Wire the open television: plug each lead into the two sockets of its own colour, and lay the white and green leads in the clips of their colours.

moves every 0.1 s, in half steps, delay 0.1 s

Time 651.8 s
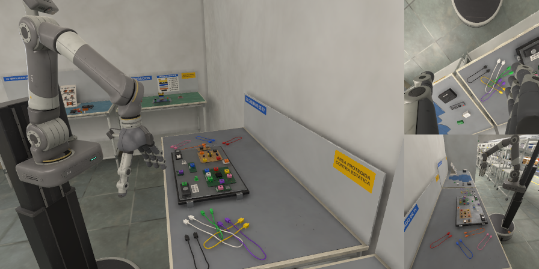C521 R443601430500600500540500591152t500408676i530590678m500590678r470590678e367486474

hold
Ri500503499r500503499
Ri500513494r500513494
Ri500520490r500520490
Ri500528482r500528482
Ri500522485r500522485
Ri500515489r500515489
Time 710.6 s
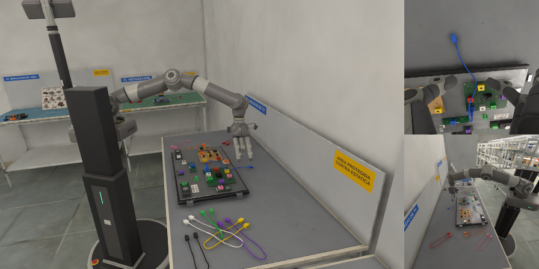C521 R543649563500600493507493400055t500460663i530625657m500538665r470625657e457551606

R499500506 B500500496
R500500507 B500500494
R500500510500498500500 B500500493
R501500512 B500500492
R502498516500498500500 B500500491
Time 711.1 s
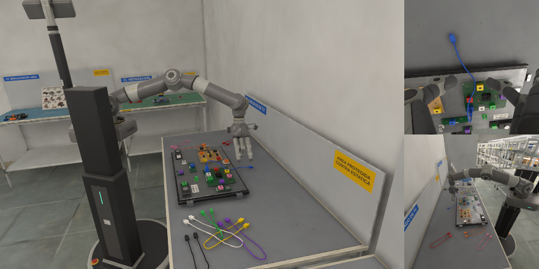C521 R543649562500600493507493400055t500460663i530625657m500538665r470625657e457551606

R502498519500498500500 B500500489
R503500523500496500500 B500500488
R502500526500496500500 B500500488
R503500530500496500500 B500500487
R504498532500494500500 B500500485
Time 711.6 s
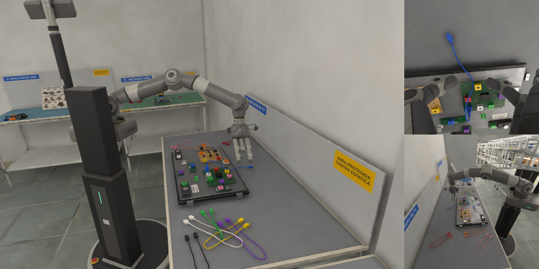C521 R543649560500600493505493400055t500460663i530625657m500538665r470625657e457550605

R504498532500494500500 B500500484
R504500535500494500500 B500500484
R503500540500494500500 B500500483
R505498544500494500500 B500500481
R505500544500494500500 B500500480
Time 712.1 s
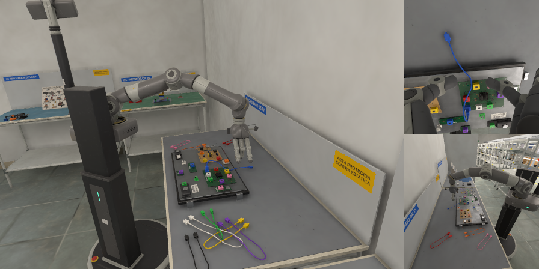C521 R542649558500600493505493400055t500460663i530625657m500538665r470625657e458549604

R504502545500494500500 B500500480
R506500551500492500500 B500500480
R507498552500490500500 B500500479
R505500554500492500500 B500500478
R506500551500492500500 B500500477
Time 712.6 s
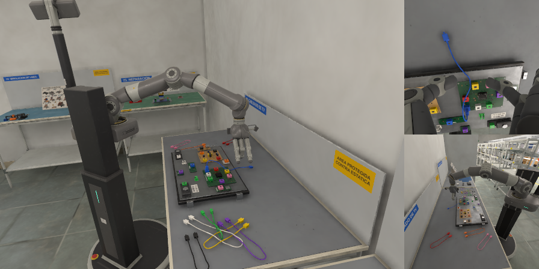C521 R542649557500600492504492400055t500460663i530625657m500538665r470625657e458548603

R507500555502492499500 B500500477
R506498558502492499500 B500500477
R507498560500490500500e498498534 B500500477
R507500560498490501500e498502537 B500500476
R507502560501490502500e497502532 B500500476
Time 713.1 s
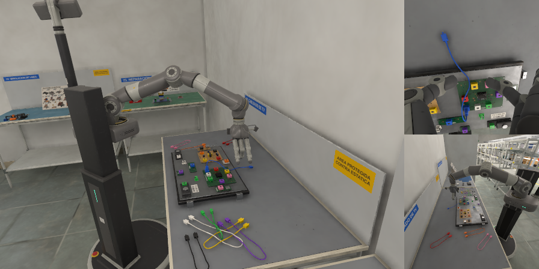C521 R542649556501600493503493400055t500460663i530625657m500538665r470625657e459546603

R507500560501490502500e494498532 B500500476
R507500560500492500500 B500500475
R507500562500492500500 B500500475
R507500562500490500500 B500500476
R510498563500490500500 B500500476
